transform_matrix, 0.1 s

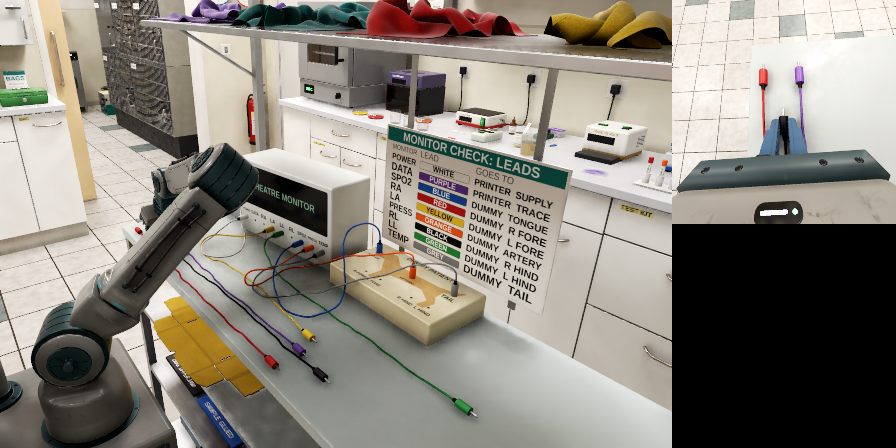R 351 403 876, -3 57 -82, 100 5 0, 12. Base. Camera -20 -827 1437, 56 72 -40, 79 -61 1
matrix: -0.036 0.999 -0.029 0.351 0.819 0.046 0.572 0.403 0.573 -0.003 -0.820 0.876; gripper: 0.012
base: 0.000 0.000 0.000

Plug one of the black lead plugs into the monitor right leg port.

matrix: -0.025 0.999 -0.021 0.352 0.819 0.033 0.572 0.402 0.573 -0.003 -0.820 0.889; gripper: 0.000
